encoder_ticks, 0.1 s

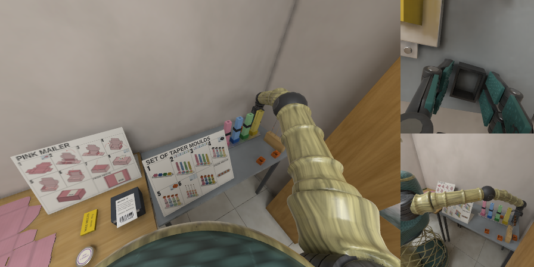R joints 98 24 4 34 -8 -63 -123, 960 -594 25, 0 -1 -100, 97 22 0, 50. Torso joints 605. Base. Camera 133 -13 721, 73 -11 -67, -15 -99 0
3161,2325,2090,2437,1956,1328,649,50,605,0,0,2048

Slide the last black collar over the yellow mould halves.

3162,2325,2089,2440,1955,1331,650,50,606,0,0,2048
